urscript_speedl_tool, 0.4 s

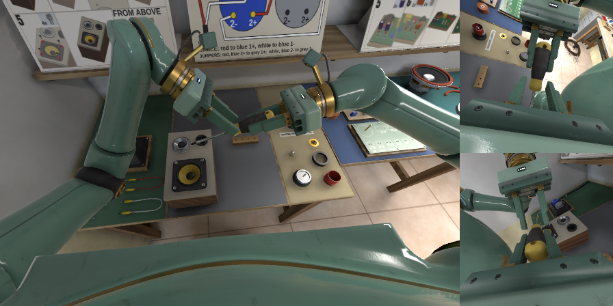R 52 289 247, -93 35 -11, -1 29 96, 32. L 4 288 247, 73 66 -18, 1 -28 -96, 40. Base. Head -5 59. Camera 596, 0 86 51, 100 0 0

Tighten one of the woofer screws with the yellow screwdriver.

speedl(in_tool([0.003, 0.002, 0.007, -0.04, -0.13, -0.19]), a=5) # right
rq_move(253) # right
speedl(in_tool([-0.085, -0.026, -0.147, 0.00, 0.00, -0.19]), a=5) # left
rq_move(163) # left
set_base([0.000, 0.000, 0.000])
set_head([0.00, 0.00])
